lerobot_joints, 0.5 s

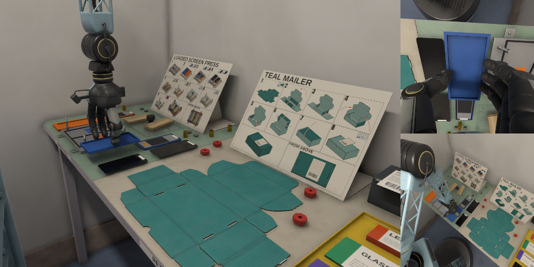R joints 52 50 1 130 11 -1 -83, 346 -353 74, 1 0 -100, 93 36 1, 60, tips 0 -43 176, 30 40 178, 0 40 178, -30 40 178. Torso joints 688. Base. Camera -603 -370 435, 89 -28 -37, -29 -96 1
{"j1.pos": 51.8, "j2.pos": 50.5, "j3.pos": 0.7, "j4.pos": 129.9, "j5.pos": 11.2, "j6.pos": -0.7, "j7.pos": -83.4, "grip.pos": 39, "thumb_x.pos": 0.0, "thumb_y.pos": -42.9, "thumb_z.pos": 175.7, "index_x.pos": 30.3, "index_y.pos": 40.3, "index_z.pos": 177.8, "middle_x.pos": 0.0, "middle_y.pos": 40.4, "middle_z.pos": 177.9, "ring_x.pos": -30.3, "ring_y.pos": 40.4, "ring_z.pos": 177.9, "t1.pos": 687.9, "forward.pos": 0.0, "left.pos": 0.0, "turn_left.pos": 0.0}

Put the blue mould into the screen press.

{"j1.pos": 37.1, "j2.pos": 43.8, "j3.pos": -2.2, "j4.pos": 125.3, "j5.pos": 9.7, "j6.pos": 10.8, "j7.pos": -69.0, "grip.pos": 30, "thumb_x.pos": 0.0, "thumb_y.pos": -34.4, "thumb_z.pos": 173.7, "index_x.pos": 30.3, "index_y.pos": 35.4, "index_z.pos": 177.1, "middle_x.pos": 0.0, "middle_y.pos": 35.4, "middle_z.pos": 177.1, "ring_x.pos": -30.3, "ring_y.pos": 34.9, "ring_z.pos": 177.0, "t1.pos": 687.9, "forward.pos": 0.1, "left.pos": 0.0, "turn_left.pos": 0.0}
